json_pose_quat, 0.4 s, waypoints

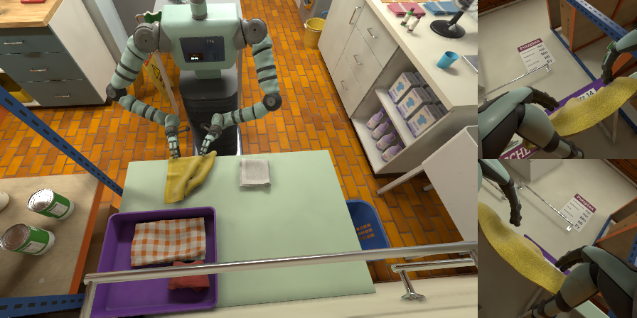R 466 -162 824, 82 16 -54, 55 0 83, 67, tips 13 0 105, 18 79 106, 4 80 105. L 466 -37 831, 75 -41 -51, -56 2 -83, 72, tips 13 2 105, 17 -81 106, 4 -84 105. Base. Camera 1023 79 1716, -50 5 -86, 8 100 1
{"right": {"position": [0.466, -0.162, 0.824], "rotation": [0.283, 0.593, 0.649, 0.385], "gripper": 0.067, "thumb": [0.013, 0.000, 0.105], "index": [0.018, 0.079, 0.106], "middle": [0.004, 0.080, 0.105]}, "left": {"position": [0.466, -0.037, 0.831], "rotation": [0.197, -0.537, 0.685, -0.451], "gripper": 0.072, "thumb": [0.013, 0.002, 0.105], "index": [0.017, -0.081, 0.106], "middle": [0.004, -0.084, 0.105]}, "base": [0.000, 0.000, 0.000]}

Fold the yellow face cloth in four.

{"right": {"position": [0.472, -0.162, 0.824], "rotation": [0.342, 0.542, 0.620, 0.453], "gripper": 0.057, "thumb": [0.013, 0.004, 0.104], "index": [0.018, 0.072, 0.105], "middle": [0.004, 0.072, 0.105]}, "left": {"position": [0.472, -0.039, 0.828], "rotation": [0.260, -0.477, 0.665, -0.512], "gripper": 0.066, "thumb": [0.013, 0.000, 0.105], "index": [0.017, -0.079, 0.106], "middle": [0.004, -0.078, 0.105]}}
